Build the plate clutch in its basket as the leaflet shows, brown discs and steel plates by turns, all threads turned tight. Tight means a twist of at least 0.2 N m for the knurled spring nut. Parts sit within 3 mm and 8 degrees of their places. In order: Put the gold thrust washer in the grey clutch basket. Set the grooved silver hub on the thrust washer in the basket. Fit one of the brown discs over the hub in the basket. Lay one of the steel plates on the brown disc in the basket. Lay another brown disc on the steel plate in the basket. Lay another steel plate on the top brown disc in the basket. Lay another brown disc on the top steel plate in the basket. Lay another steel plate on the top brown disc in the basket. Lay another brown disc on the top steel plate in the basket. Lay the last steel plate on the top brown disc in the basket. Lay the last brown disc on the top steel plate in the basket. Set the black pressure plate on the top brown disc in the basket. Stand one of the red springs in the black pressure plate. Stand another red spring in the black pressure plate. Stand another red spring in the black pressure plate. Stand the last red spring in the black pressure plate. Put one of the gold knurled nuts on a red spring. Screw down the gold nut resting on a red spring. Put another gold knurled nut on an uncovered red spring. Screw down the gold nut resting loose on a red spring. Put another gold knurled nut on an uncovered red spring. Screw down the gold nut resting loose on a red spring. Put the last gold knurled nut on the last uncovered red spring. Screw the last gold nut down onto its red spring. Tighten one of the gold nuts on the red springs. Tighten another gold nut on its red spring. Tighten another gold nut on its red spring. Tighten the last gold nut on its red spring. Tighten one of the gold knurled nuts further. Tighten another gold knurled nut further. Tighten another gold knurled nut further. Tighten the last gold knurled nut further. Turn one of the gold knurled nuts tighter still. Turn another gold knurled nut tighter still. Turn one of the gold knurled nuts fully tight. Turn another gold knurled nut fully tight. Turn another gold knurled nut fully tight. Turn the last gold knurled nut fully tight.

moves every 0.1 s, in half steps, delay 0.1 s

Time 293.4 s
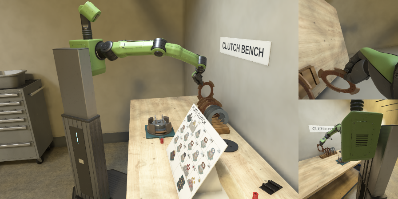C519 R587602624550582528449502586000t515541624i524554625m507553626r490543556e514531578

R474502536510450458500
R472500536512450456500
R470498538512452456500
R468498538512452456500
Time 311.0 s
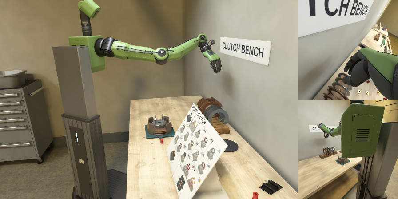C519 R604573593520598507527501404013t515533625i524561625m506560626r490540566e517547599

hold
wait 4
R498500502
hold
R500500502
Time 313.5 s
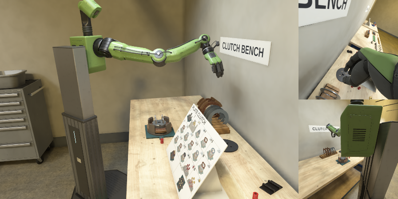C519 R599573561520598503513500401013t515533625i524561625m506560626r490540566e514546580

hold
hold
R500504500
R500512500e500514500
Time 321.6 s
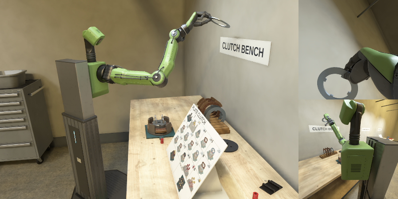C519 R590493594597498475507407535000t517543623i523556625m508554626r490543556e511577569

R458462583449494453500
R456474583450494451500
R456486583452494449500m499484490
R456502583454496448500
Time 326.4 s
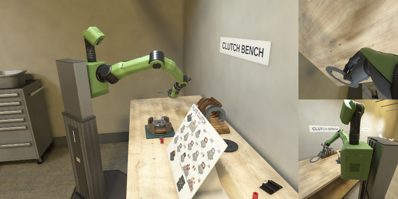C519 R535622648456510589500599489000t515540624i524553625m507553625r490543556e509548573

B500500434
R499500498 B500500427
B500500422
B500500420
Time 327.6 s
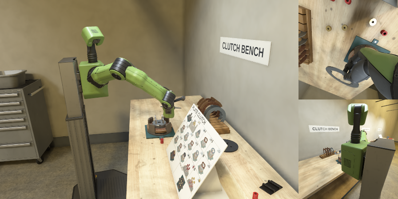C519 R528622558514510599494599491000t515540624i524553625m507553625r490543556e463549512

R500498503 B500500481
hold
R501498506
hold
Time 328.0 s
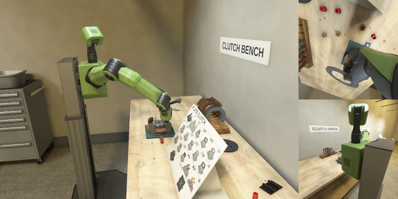C519 R525622552519510598494599491000t515540624i524553625m507553625r490543556e456549507

hold
hold
R484506497508496496500
R467514496515490492500t501530485i498492497
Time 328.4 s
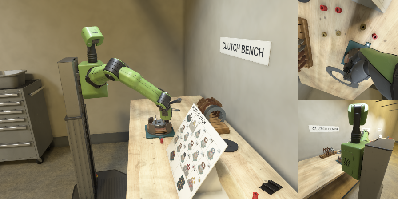C519 R525622553519510598494599491000t515540624i524553625m507553625r490543556e457548507

R448526493520486488500
R437534492523484485500
R441534493520488488500
R455526494515492492500
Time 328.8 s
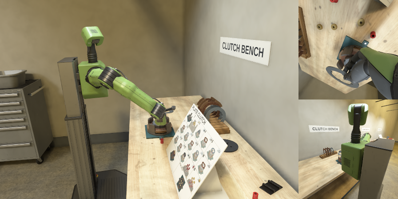C519 R514628551509494599503600505000t516541624i524554625m507553625r490543556e451557501

R478512498508496494500
R492504501503498497500
hold
hold
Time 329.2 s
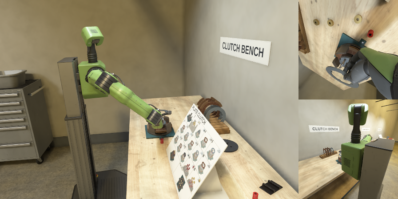C519 R509630551507490599506599510000t516541624i524554625m507553625r490543556e447563499

R500498500
hold
R500498500
R501498498
hold
R498498499
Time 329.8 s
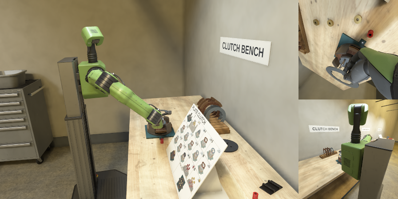C519 R509630550507490599506599510000t516541624i524554625m507553625r490543556e447562499

hold
hold
R496520505498504499500
R493540505494510498500
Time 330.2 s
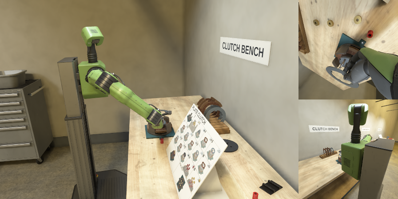C519 R509630550507490599506599510000t516541624i524554625m507553625r490543556e447562499

R492548504493510496500
R493544502490508497500
R495536503490506499500
R497526503490504499500
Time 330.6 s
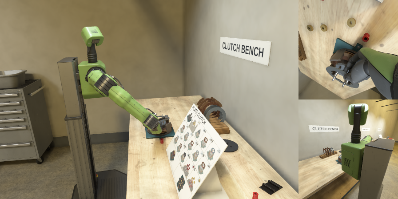C519 R508640551513496599509600503000t516541624i524554625m507553625r490543556e446565498

R499520502492502501500
R500514500493500499500
R500512500493500499500
R500512500
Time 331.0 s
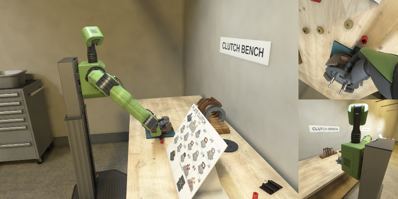C519 R508644551514502599509600497000t516541624i524554625m507552625r490543556e447565499

R500510500497502500500
hold
Rt501530485m499488493
hold
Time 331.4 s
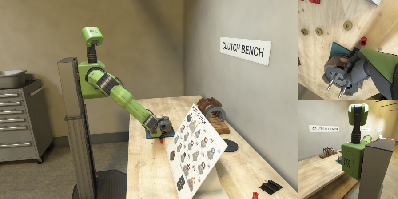C519 R508646551515504599509599494000t516540624i524554625m506551625r490543556e448565499

Ri498490496m501491494
Ri497490496m504497498
Rm502495497
Rm499490494
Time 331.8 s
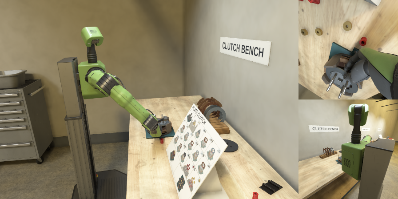C519 R508646550515505599509599494000t517541624i524555625m506551625r490543556e448565499

R502500501500500500500i497488495
hold
R499500502t499530485m501492495
hold
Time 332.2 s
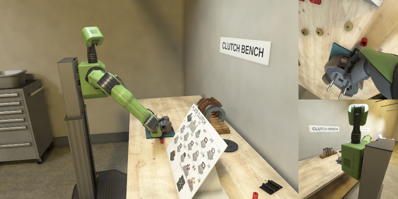C519 R509646550514505599509599493000t517541624i524555625m504550624r490543556e449564499

Rt499519492i499492497m500495497
R499500502t500503499i500499499m499499499
Rt500499500i500501500m498501500
R497500503t500498500i500503500m499503500
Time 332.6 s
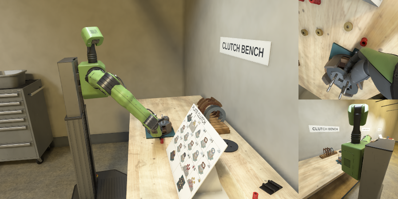C519 R509646550514505599509599493000t517538625i524555625m505550624r490543556e449564500

Rt500498499i500504500m499505500
R495498503503500500500t499497499i500505500m499510501r500499501
R496498499t498497499m500513502r500498505
R495500488506502499500i500501500m501516503r500497507
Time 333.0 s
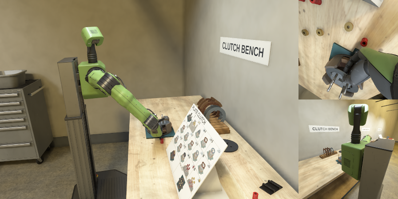C519 R509646550514505599509599493005t517534624i524560625m504549622r490543557e449564499

R495502478507502501500m502517504r500498506
R495502472507502501500m503517505r500499505
R496500473506502499500m503515504
R496500473506502499500m502513504
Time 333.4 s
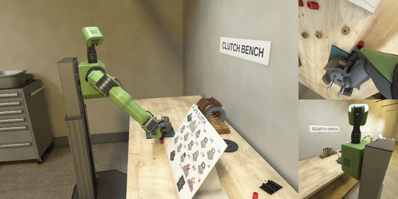C519 R508646546515502599509600496013t515533624i524560625m507562625r490540565e447566498

R497498479m501504501
R496498489m499494499
Rm498491498
Rm498492499
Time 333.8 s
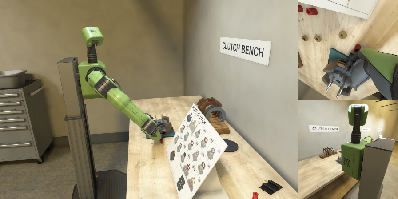C519 R508646542516500599509600499016t515533624i524560625m507567626r490540566e445568498

hold
hold
R512486495505510509500
R527472489509520520500
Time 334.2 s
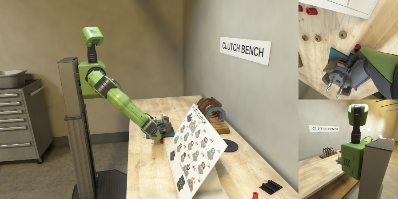C519 R508645542516500599508600499013t515533624i524560625m506561626r490540566e445568498

R541456482514530533500
R549446479516536540500
R553440477518540544500
R552438478520540545500
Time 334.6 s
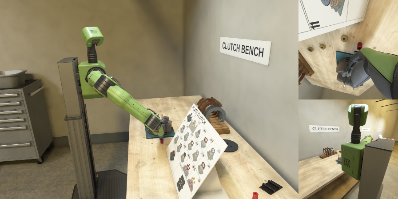C519 R518636538539496592485598510013t515533624i524560625m506561625r490540566e445566498

R549436479521542546500
R546436479521542546500
R542438481520540548500
R539438481520540548500
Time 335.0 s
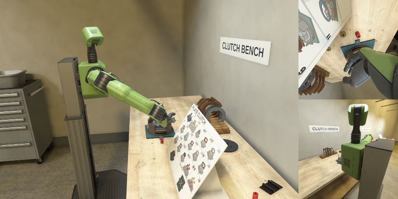C519 R529623533565501576460586532013t515533624i524560625m506561625r490540566e445562498

R538438482520542548500
R535438483520542545500
R530442483520542545500
R525444482518542547500
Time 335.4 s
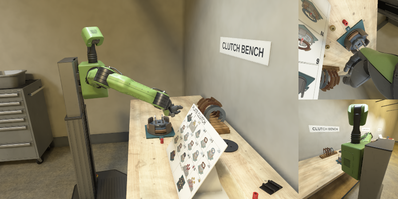C519 R538610528582517555448564557013t515533624i524560625m506561625r490540566e446556499

R523446482518542547500
R520450485520544545500
R517454486520544545500
R516456484518544544500
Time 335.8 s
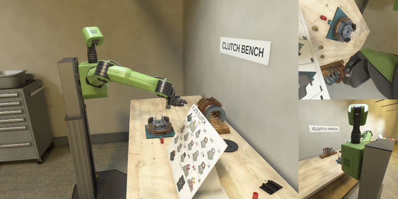C519 R543600523586539532453537580013t515533624i524560625m506561625r490540566e446549502

R513462485517544545500
R512466486517546545500
R510472488517546543500
R510476488515546541500
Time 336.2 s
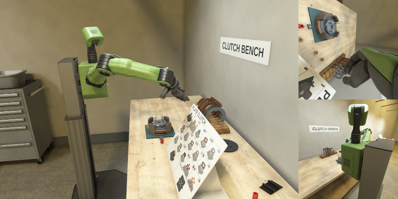C519 R545593519576563512474514595013t515533624i524560625m506561625r490540566e448542505

R510480488515544541500
R509484489513542537500
R508488494510534529500
R505492497507524519500
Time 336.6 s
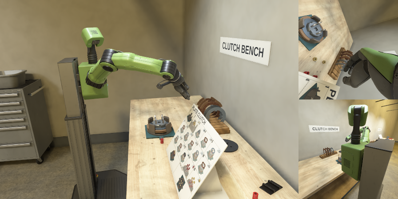C519 R546590516558582498502501600013t515533624i524560625m506561625r490540566e452538510

R503496500505514509500
hold
R500500500500500500500
hold
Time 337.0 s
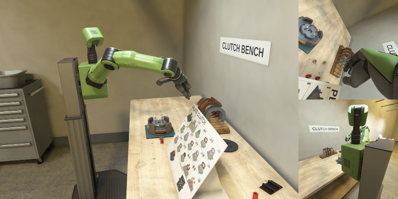C519 R546589516552585496511498599013t515533624i524560625m506561625r490540566e454536512

hold
B500500507
B500500519
B500500534
R503500505 B500500547
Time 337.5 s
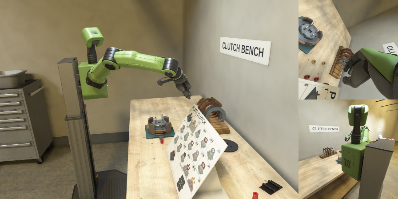C519 R548589519552585497509498600013t515533624i524560625m506561625r490540566e456536513

B500500559
B500500567
R500498503 B500500573
R500500503 B500500577
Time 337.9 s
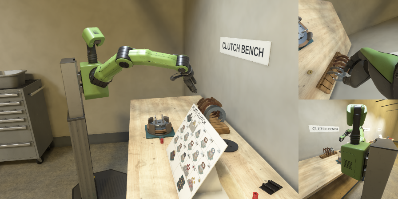C519 R562590546552585505493498600013t515533624i524560625m506561625r490540566e471536525

R500500503 B500500578
B500500575
B500500570
B500500563
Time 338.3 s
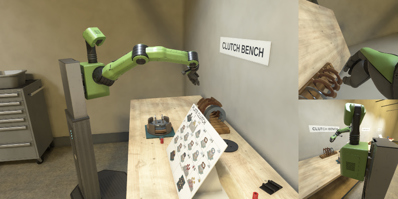C519 R573590587549585517471498596013t515533624i524560625m506561625r490540566e489536546

B500500554
B500500542
R499498498 B500500528
R501498496 B500500514
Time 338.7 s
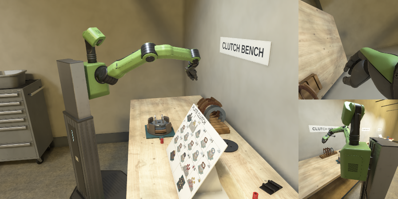C519 R575590617546585524456499590013t515533624i524560625m506561625r490540566e499536563

R500500494
hold
hold
hold
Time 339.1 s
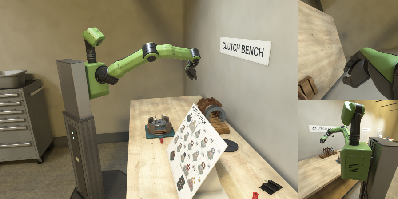C519 R575590621545585526453498588013t515533624i524560625m506561625r490540566e500536566

hold
R504518491499506504500
R507538481499512511500
R512560469497518518500
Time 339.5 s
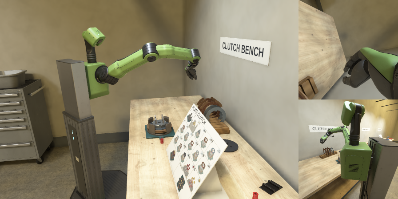C519 R575591620545586525455498589013t515533624i524560625m506561625r490540566e501537566

R514572461495522520500
R512580457495524520500
R509578458495526520500
R506566465496522516500
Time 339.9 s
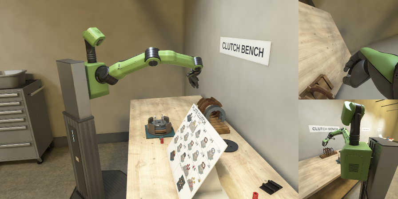C519 R577605612536592517469495595013t515533624i524560625m506561625r490540566e503544564

R507552475496518507500
R511542488499512496500
R514536498499508488500
R515528502498506486500
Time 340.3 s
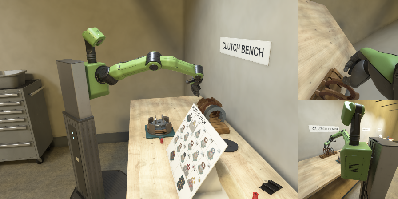C519 R579618606532594510482495598013t515533624i524560625m506561625r490540566e505549563

R511522503498504486500
R507512502
R502504501
hold
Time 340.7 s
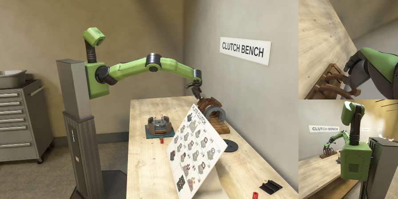C519 R581622606540591508485497599013t515533624i524560625m506561625r490540566e505551561

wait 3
R499500502
hold
R499500502
hold
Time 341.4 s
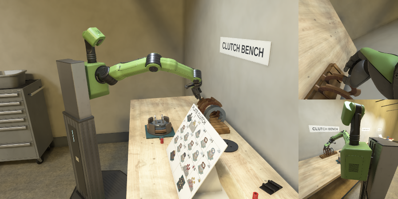C519 R581622607541591508485498599013t515533624i524560625m506561625r490540566e505551561

hold
R502504501501502496500
R507510502500502492500
R506512500499502490500
R506512500499502490500
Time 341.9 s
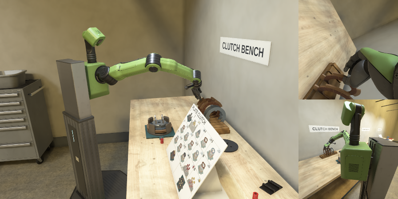C519 R582623607543590508486498599013t515533624i524560625m506561625r490540566e504551561

R506510500501502489500
R506510500501502489500
R506510500499502490500
R504508501500502492500
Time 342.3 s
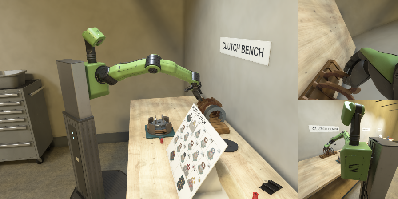C519 R584626607550586507487499599013t515533624i524560625m506561625r490540566e504552559

R502504501
R501502502499500498500
hold
R500500500t500502501i500497501m500495500
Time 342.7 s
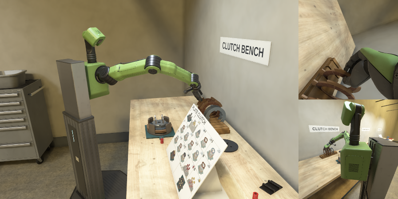C519 R585627607553584507488500599013t515533624i524560625m506561625r490540566e504553558

Rt500503501i500496501
Rt500504500i499494500m500494500
Rt500506500i499492500m500494500
Rt500506500m500495500
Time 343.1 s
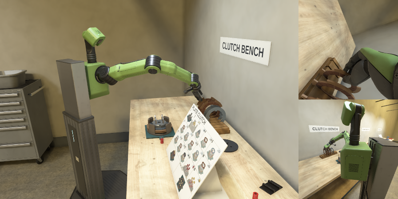C519 R585627607553584506488500599006t515535625i524556626m506556626r490540566e504553558

Rt500503500
Rt500509496i499495497m500496497
Rt502517493i498491496m500492495r500500497
Rt502524490i497489495m499490494
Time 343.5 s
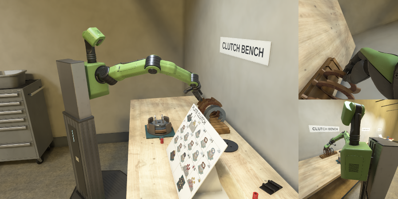C519 R585627607553584506488500599000t515537625i524552626m506552626r490540566e504553558

Rr500500497
Ri497488495r500500497
Rt503522490m500490494
Rr500500497
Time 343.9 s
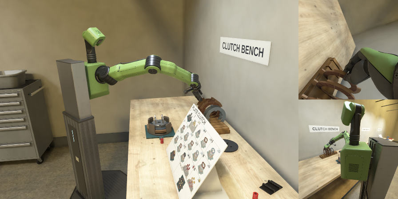C519 R585627607553584507488500599000t515539624i524552626m506552625r490540561e504553558

R500496500
R502484501499500504500m498490495r500501497
R506470500500500508500
R509456502498500509500
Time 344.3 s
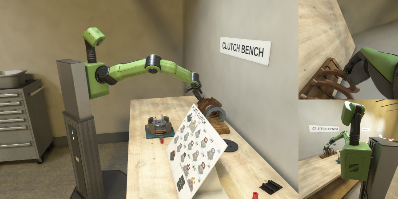C519 R585625607551586507488500599000t516539624i524552625m508552625r490541558e504552559

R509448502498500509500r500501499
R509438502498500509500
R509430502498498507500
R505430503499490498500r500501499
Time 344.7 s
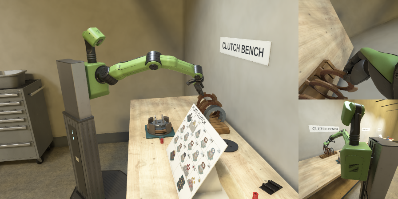C519 R587614607545589506487500599000t516539624i524551625m508552625r490542557e505548563

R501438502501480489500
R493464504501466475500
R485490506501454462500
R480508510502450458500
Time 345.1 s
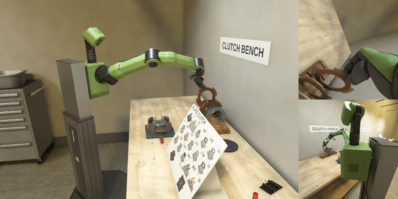C519 R587603608554583515469502595000t516539624i524551625m508552626r490543556e504545564

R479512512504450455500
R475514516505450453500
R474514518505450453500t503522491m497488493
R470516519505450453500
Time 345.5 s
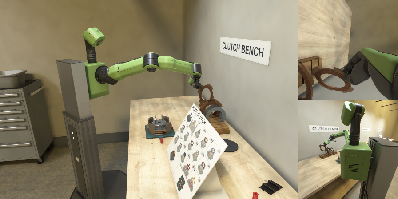C519 R583605612567562540440515578000t516539624i524551625m507552626r490543556e501549556

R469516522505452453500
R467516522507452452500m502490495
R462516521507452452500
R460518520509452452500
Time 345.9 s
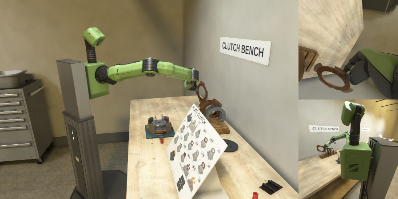C519 R576608617566537566425536555000t516538624i524552625m504551625r490543556e500555550

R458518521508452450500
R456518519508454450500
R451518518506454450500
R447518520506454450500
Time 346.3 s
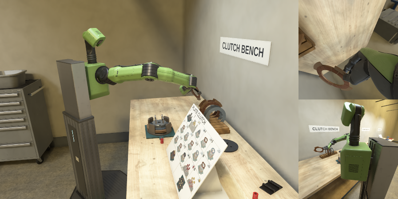C519 R567611622548512587427560532000t517538624i524552626m505551625r490543556e499561547

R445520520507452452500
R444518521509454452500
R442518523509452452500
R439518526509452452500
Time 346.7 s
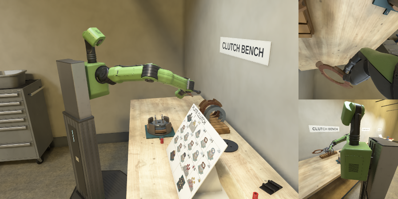C519 R554614627517495598445582514000t517538624i524552626m505551625r490543556e499562547

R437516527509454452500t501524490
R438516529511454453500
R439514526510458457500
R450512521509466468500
